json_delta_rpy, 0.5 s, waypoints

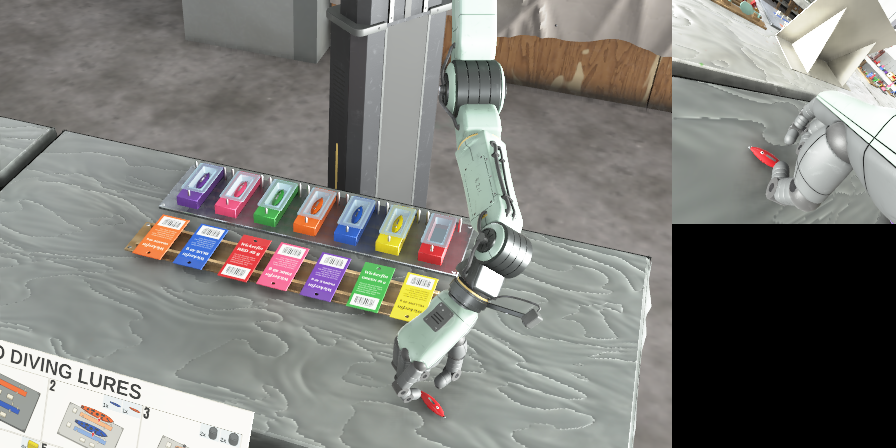R 551 -432 24, -1 -5 -100, -6 -100 5, 16, tips 22 32 129, 23 81 130, 8 52 90, -14 48 80. Base. Camera 1232 -1118 1113, -63 46 -62, 58 82 2

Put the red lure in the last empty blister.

{"arm": {"position": {"x": 0.1, "y": 0.8, "z": -23.9}, "rotation": {"roll": 0.0, "pitch": 0.0, "yaw": 0.6}, "thumb": {"thumb_x": 0.0, "thumb_y": -0.2, "thumb_z": 0.0}, "middle": {"middle_x": 0.0, "middle_y": 0.0, "middle_z": 0.1}, "ring": {"ring_x": 0.0, "ring_y": 0.0, "ring_z": -0.8}}}
